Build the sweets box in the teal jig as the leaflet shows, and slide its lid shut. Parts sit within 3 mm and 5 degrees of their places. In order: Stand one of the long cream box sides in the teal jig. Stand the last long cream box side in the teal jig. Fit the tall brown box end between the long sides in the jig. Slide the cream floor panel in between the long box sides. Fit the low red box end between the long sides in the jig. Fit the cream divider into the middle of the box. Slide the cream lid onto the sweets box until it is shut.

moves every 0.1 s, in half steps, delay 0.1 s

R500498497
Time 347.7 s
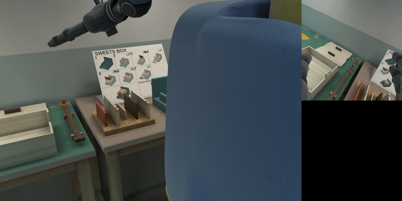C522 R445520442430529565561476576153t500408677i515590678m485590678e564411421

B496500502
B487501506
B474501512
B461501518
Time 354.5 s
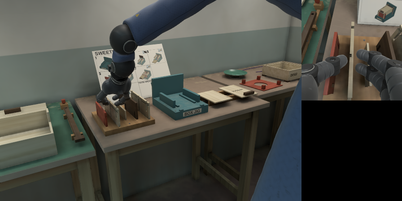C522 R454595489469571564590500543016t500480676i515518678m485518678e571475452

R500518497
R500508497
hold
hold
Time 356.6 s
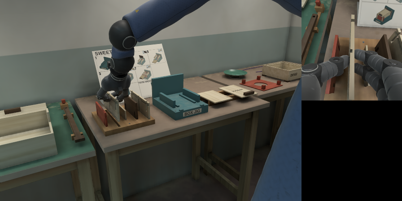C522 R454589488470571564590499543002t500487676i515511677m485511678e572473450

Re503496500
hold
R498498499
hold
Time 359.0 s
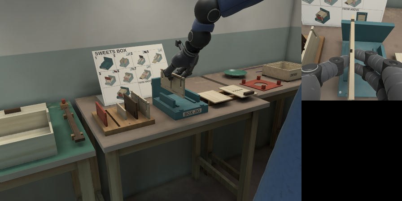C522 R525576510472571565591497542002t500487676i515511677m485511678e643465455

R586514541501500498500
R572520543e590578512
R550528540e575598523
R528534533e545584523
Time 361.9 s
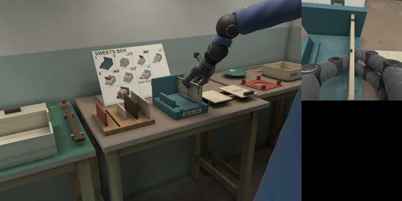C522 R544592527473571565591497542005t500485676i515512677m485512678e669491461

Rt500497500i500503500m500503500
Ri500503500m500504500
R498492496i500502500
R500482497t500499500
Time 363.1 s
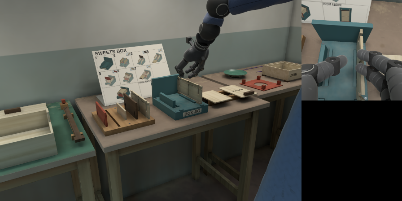C522 R537577525475577558591497542017t500480676i515519678m485519678e658479459

R394510462465500484500e357484516
R392510460463500485500e353496514
R388510460462500484500
R391512462463500485500
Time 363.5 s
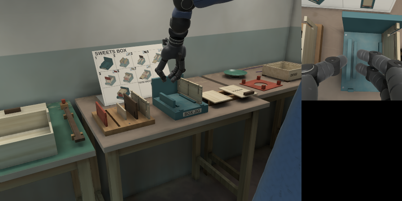C522 R513579516486593534590498543017t500480676i515519678m485519678e629475462

R395514464466498485500
R408522467470498487500e351522490
R421530469473500490500e364514479
R445536480482500494500e402518485
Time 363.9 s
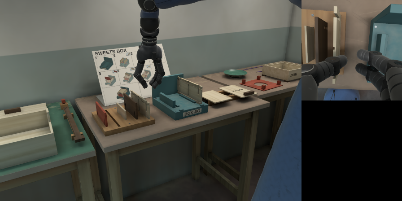C522 R492583508496599510590499544017t500480676i515519678m485519678e597478461

R467540488491500496500
R488542493
R498540496
R501528498500500500500
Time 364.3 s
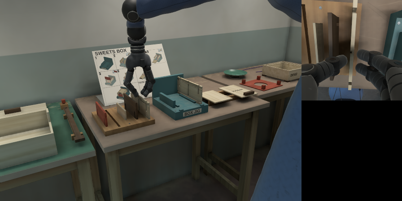C522 R484592505500600500590499544017t500480676i515519678m485519678e583482459

R500520497
R498510496
hold
hold
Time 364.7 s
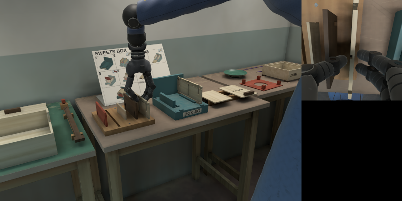C522 R484597505501600500590500544017t500480676i515519678m485519678e582485461

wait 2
Rt500503500i500496500m500495500
hold
Rt500503501
Rt500503501i500496501m500495500
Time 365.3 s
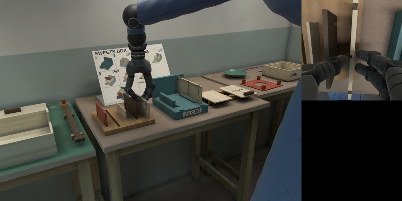C522 R484597505500600500590500544012t500482676i515517678m485516678e582484461

Rt500504500i500496500m500495500
Rt500505500i500496500m500495500
Rt500501500i500495500m500500499
Ri500495500
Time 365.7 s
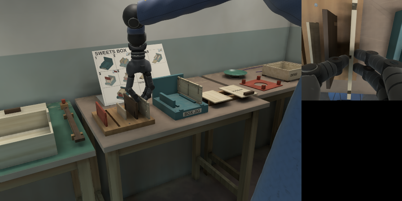C522 R484597505500600500590500544005t500485677i515513678m485512679e582484461

Rt500510496i500494498m500492497
Rt500520490i500487493m500484494
Rt500528485i500481490m500479491
hold
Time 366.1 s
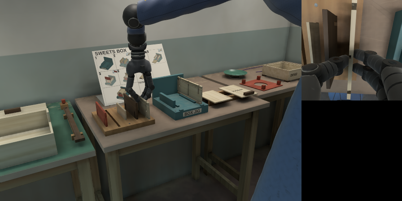C522 R484597505500600500590500544003t500486677i515511678m485511677e582484461

R500492497m500480491
R500482497t500525487
R498466499
R500450497
R500444497
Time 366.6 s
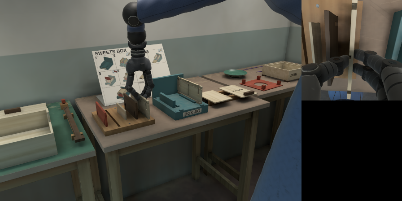C522 R484594505500600500590500544001t500487676i515510678m485510677e583483460

R500444497
R500458497
hold
R498494496
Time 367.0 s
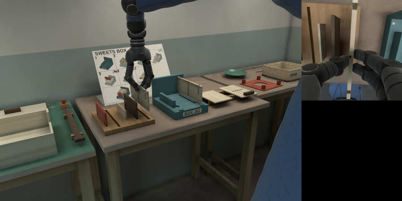C522 R484584505500600500590500544001t500487676i515510678m485510677e583477457

hold
hold
R506476485
R512454474
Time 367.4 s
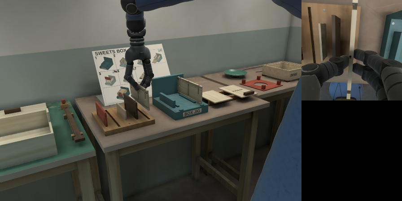C522 R484584505500600500590500544001t500487676i515510678m485510677e582477457

R518436466500506500500e521450478
R521438465500514500500e521446475
R522448477500530500500e522466487
R523468489500544500500e519484494
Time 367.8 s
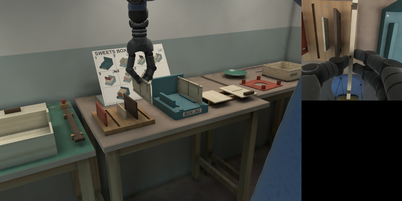C522 R487573499500600501592500540001t500487676i515510678m485510677e588467453

R525486503498558499500e514492498
R523494509498566499500e515506506
R522500511500568500500e514508508
R523502512500568500500e512504504
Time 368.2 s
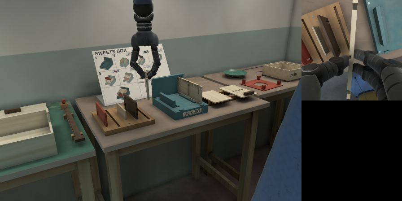C522 R492569499500600500600500502001t500487676i515510678m485510677e593465453

R523500512500568500500e511508508
R523500512500568500500e514516515
R523502512500568500500e510506507
R523500512500568500500e511506506
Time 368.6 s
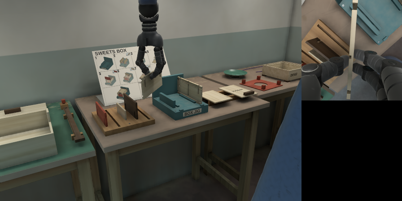C522 R497570502500600500589500454001t500487676i515510678m485510677e597465455

R523498509500568500500e514514511
R523500512500568500500e513512510
R523502512500570500500e509504504
R523500512501570498500m500479490e511510508
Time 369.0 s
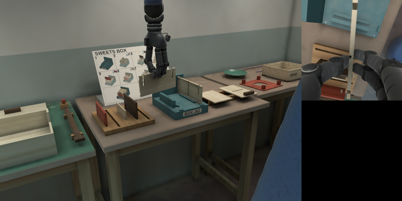C522 R502571506500600500556500417001t500487676i515510678m485510677e601466456

R524500511501570498500e515518513
R523500512500570500500e511506506
R522500514500568500500e510504503
R523498512500568500500e513514510
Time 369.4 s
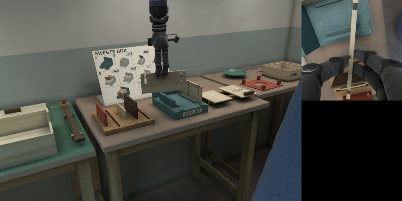C522 R507571509500600500508500400001t500487676i515510678m485510677e605467457

R523502512500568500500e511512508
R525502513500568500500e509504504
R522498511500568500500e510508507
R522500511500568500500e512516511
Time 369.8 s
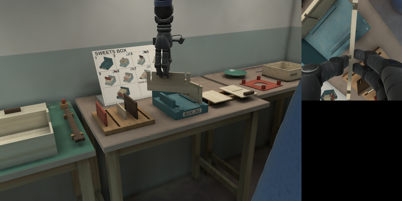C522 R512572512500600500465500406001t500487676i515510678m485510677e608467457

R522502514500566500500e508506503
R521506515500564500500e505508504
R513516517500554500500e499522512
R506532519500540500500
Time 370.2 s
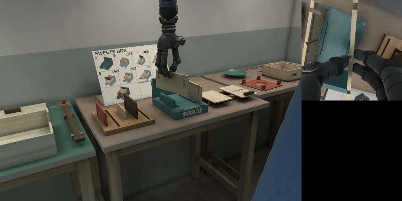C522 R517573516500600500421500438001t500487676i515510678m485510677e611468458

R497542520501524498500
R495544516501512498500
R494536508
R499524502502500501500
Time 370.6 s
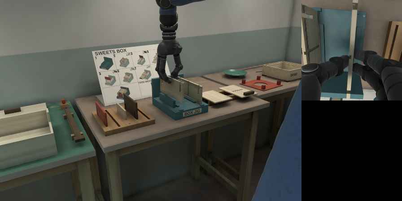C522 R517582520501600500410501456001t500487676i515510678m485510677e609475462

R500510497
hold
hold
hold
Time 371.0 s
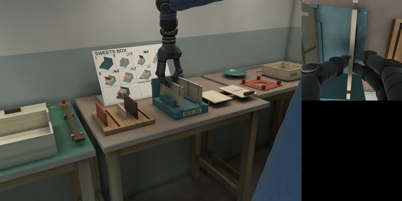C522 R517585521500600501410500456001t500487676i515510678m485510677e610477463

R494498501501500498500
R490502503
R486504502502500497500
R489506502504500495500
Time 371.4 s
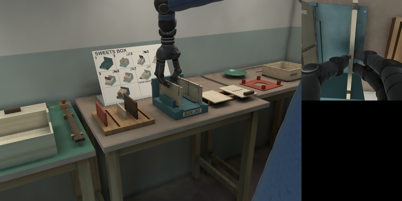C522 R516586522501600501410501456001t500487676i515510678m485510677e608477463

R493506500t500524488i500481490
R497510498
R498510499
R500510497
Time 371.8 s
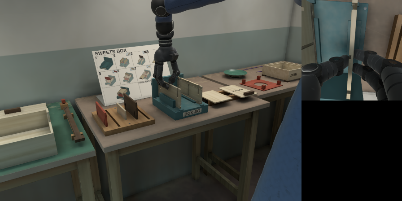C522 R515588522503600502410504456001t500487676i515510677m485510677e605478463

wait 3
Rt500518492i500486494m500484493
R500496497t500506498i500495498m500494498
Rt500499500i500501500m500501500
R500492497t500498500i500502500m500502500
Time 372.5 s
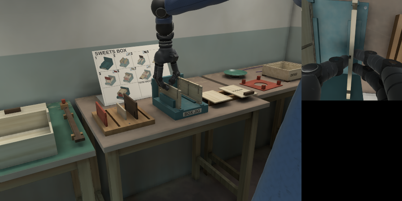C522 R515589522503600503410504456003t500486677i515511678m485510678e605479463

R500478497t500497500i500503500m500503500
R497462498500498500500t500496499i500504499m500504499e489484492
R494444495500496500500t500487500i500513500m500513500e485476487
R489436492500492500500t500480500i500520500m500521500e480472483
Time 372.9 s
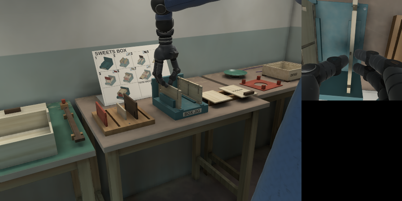C522 R515584522503600502411503455010t500482676i515514677m485514677e605477462

R477442488500478500500t500475500i500526501m500526501
R461458481498464499500t500474500i500528500m500529500
R443482473497448500500t500473500i500529500m500529500
R429504468497436500500t500472500i500529500m500529500
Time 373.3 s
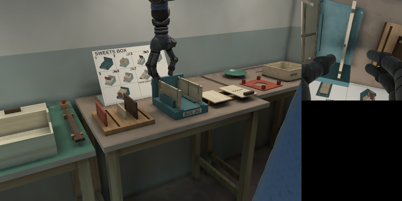C522 R509574519502600502421503438068t500453677i515543678m485543678e600470458

R426514465497430500500t500473500i500528500m500528500e431498482
R428516467498430499500t500472500i500523500m500528500
R427514464499430502500t500476500i500524500m500521501
R427516464499430502500t500488501e440516490
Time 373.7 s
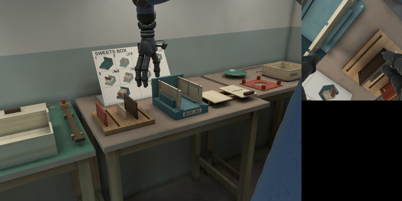C522 R494578513502600501461501408136t500419677i515575679m485578679e587468454

R426516465499430502500t500495500i500511499m500508499e440524493
R426518465499432502500t500496499m500505499e437524491
R434522469499438502500t500497499e446532495
R441530472499444502500i500501500e451536499
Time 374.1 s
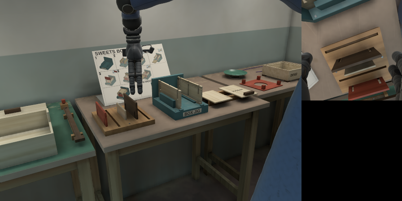C522 R480581507501600500504500400153t500409677i515589678m485589679e575471451

R458540479499460502500t500501500
R472544487500476503500
R488544493500488503500
R498540496
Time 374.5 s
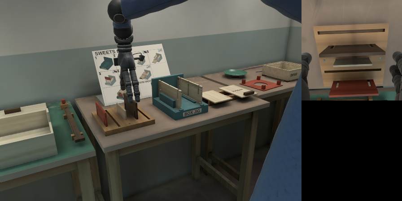C522 R470591502501600499536499407153t500408677i515591678m485591678e567476451

R500530497
R500520497e496530512
R500510497e496526509
hold
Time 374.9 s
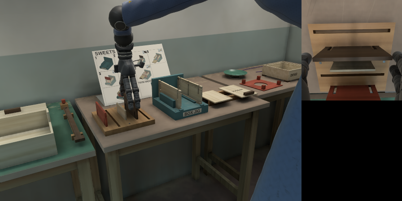C522 R470597502500600499537499407153t500408677i515591678m485591678e567481453

R500496497
hold
Rt500498497i500500498
Rt500494496i500498499
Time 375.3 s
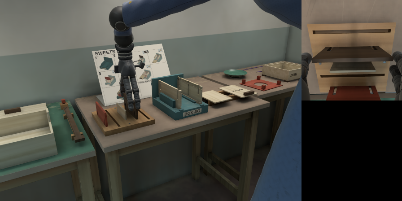C522 R470597502500600499537499407153t500408677i515591678m485591678e568482453

Rt500495497i500497500
Rt500501500i500493501
Rt500503501i500493501
Ri500493501
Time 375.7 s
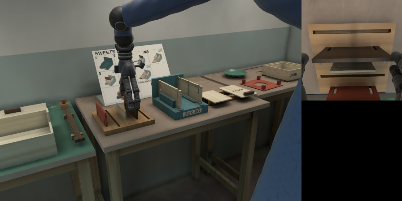C522 R470597502500600499537499407153t500405674i515585678m485591678e568482453

Rt500503501i500493501
Ri500491501
Rt500503500i500490501
Rt500503500i500489502
Rt500503500i500486502
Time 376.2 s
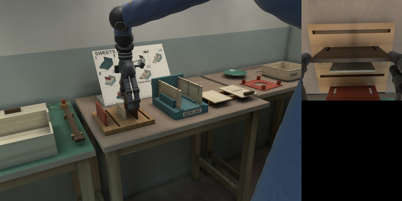C522 R470597502500600499536499407153t500409675i515580678m485591678e568482453

Rt500505501i500483503
Rt500505501i500483503
R498498499t500505501
R498488499
R498476499t500505501
R498458499t500506501
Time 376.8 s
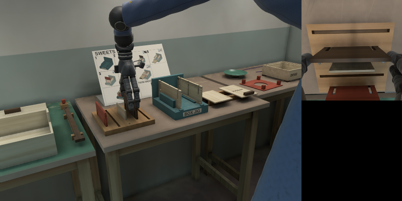C522 R470597502500600498536498407150t500412675i515578678m485591678e568481453

R498446499
R500442497
R500448497
R500466497
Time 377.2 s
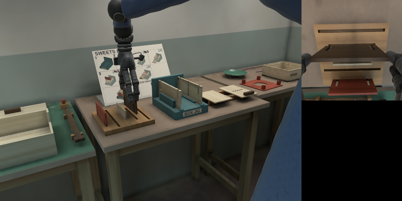C522 R470587502500600499536499407150t500411674i515576679m485591678e568477451

hold
hold
hold
hold
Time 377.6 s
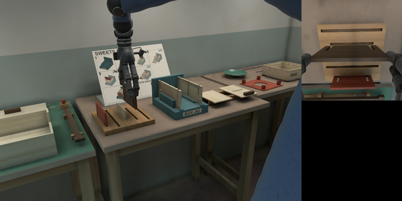C522 R470584502500600499536499407151t500411674i515576679m485591678e568475450

hold
hold
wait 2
R500470497
R502442497
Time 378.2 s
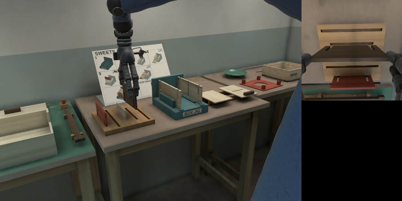C522 R470583502500600499537499407150t500411674i515576679m485591678e568475450

R507418500501494498500
R516418509501484498500
R532430524500470500500
R550452537500456500500
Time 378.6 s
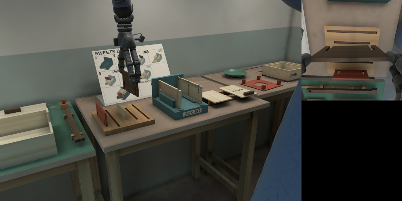C522 R473568504500600500544499410151t500411674i515576679m485591678e568467445

R568468550500444500500
R578478555500434500500e537490510
R582480558499430502500e543502519
R583484559500428503500e537502520
